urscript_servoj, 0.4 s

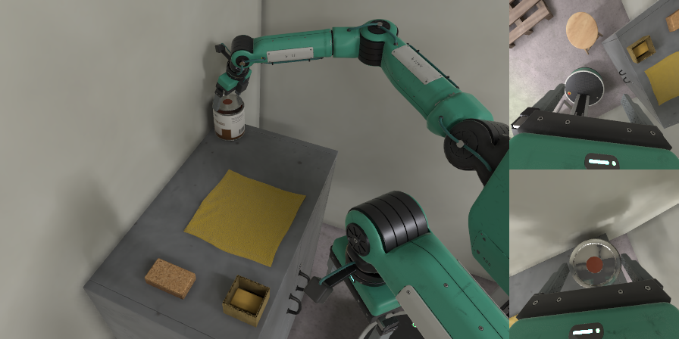R joints 21 97 -33 70 -93 66 -141, 439 -881 1041, 18 -29 -94, -86 -51 0, 102. L joints 109 12 -86 95 -70 96 -95, 498 -55 1215, 0 0 -100, 0 -100 0, 110. Torso joints 689. Camera 740 138 1794, -25 -65 -72, -93 36 1
servoj([0.3735, 1.6883, -0.5698, 1.2142, -1.6165, 1.1445, -2.4650]) # right
rq_move(19) # right
servoj([1.9089, 0.2079, -1.5058, 1.6616, -1.2282, 1.6695, -1.6590]) # left
rq_move(0) # left
set_torso([0.689])

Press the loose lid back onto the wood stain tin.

servoj([0.3713, 1.6928, -0.5804, 1.2178, -1.6096, 1.1337, -2.4629]) # right
rq_move(42) # right
